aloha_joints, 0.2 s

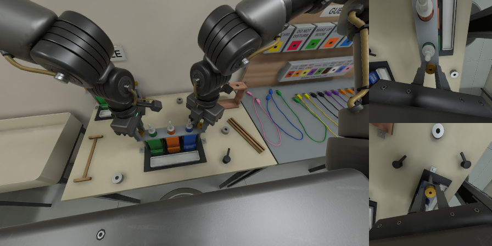R joints 126 15 -111 133 -58 19 80, 371 -109 939, 0 0 -100, -80 -60 0, 25. L joints 126 15 -111 133 -59 19 -80, 369 113 940, 0 0 -100, -95 30 0, 24. Torso joints 629. Base. Camera 122 -11 1315, 58 -9 -81, -15 -99 0
[2.206, 0.264, -1.932, 2.330, -1.023, 0.327, -1.402, 0.21, 2.203, 0.255, -1.932, 2.319, -1.020, 0.325, 1.402, 0.23, 0.629, 0.000, 0.000, 0.000]

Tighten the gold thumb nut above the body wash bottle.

[2.199, 0.267, -1.923, 2.330, -1.033, 0.324, -1.961, 0.20, 2.198, 0.257, -1.927, 2.319, -1.026, 0.325, 1.956, 0.20, 0.629, 0.000, 0.000, 0.000]
